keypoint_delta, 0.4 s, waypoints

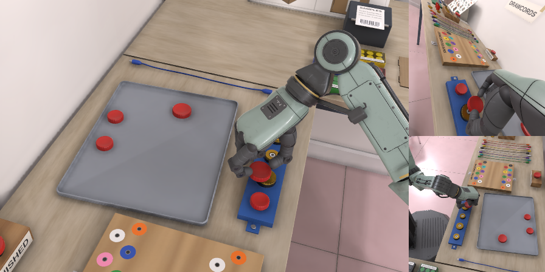R 139 640 581, -1 100 0, -92 -1 -40, 22, tips 22 27 130, 23 83 131, 8 53 81, -13 50 72. Camera 681, 4 69 72, 100 -5 0

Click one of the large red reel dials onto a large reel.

R514506503488499494516500506t501515495i502486494m500500498r500500498
